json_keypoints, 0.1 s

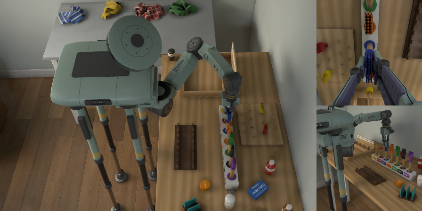R 578 -57 194, 2 0 -100, -100 0 -2, 13. Base. Camera 363 -1213 1680, -8 63 -77, 100 3 -7
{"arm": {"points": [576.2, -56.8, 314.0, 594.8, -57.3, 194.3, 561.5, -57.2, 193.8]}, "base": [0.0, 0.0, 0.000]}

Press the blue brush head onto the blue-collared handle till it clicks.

{"arm": {"points": [577.1, -56.4, 307.1, 592.7, -56.8, 187.3, 565.2, -56.7, 186.9]}, "base": [0.1, -0.1, 0.000]}
